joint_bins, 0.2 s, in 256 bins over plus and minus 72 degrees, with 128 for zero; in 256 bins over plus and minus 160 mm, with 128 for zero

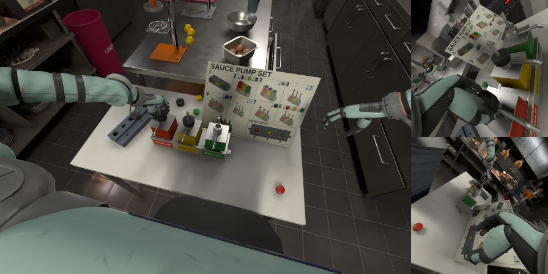R joints 35 69 -29 97 129 -86 -25, 441 -298 287, 0 0 -100, 26 97 0, 44, tips 12 11 105, 18 67 106, 3 67 106. L joints 58 80 -84 109 72 -28 30, 446 295 187, 0 0 -100, -84 55 0, 37, tips 18 -12 104, 21 -64 106, 4 -61 105. Torso joints 386. Base. Head 14 57. Camera 70 17 703, 51 13 -85, 24 -97 0

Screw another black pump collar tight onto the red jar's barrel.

128 128 128 128 128 128 128 140 128 128 128 128 128 128 128 128 128 133 128 122 123 161 133 83 69 128 128 128 128 128 128 128 128 128 128 128 128 128 128 128
